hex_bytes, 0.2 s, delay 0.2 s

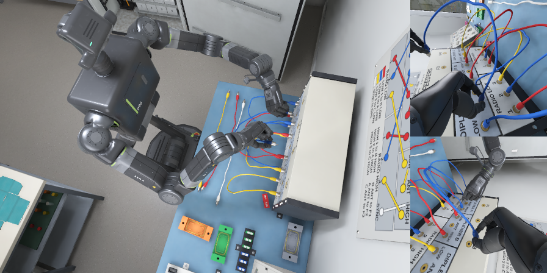R 121 828 269, 72 65 -24, 31 0 95, 2, tips 14 35 124, 16 59 125, 6 44 64, -10 42 57, -21 41 52. L 220 967 443, 73 64 -22, 28 0 96, 2, tips 14 -34 124, 16 -59 125, 6 -44 64, -10 -42 57, -21 -41 52. Base. Camera 1150, -11 93 34, 99 12 0

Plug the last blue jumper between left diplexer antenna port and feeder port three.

7FB7F37F6800800800FFF8008008008008008008008008008008008008008008008087FC7EB800800800FFF800800800800800800800800800800800800800800800800800800
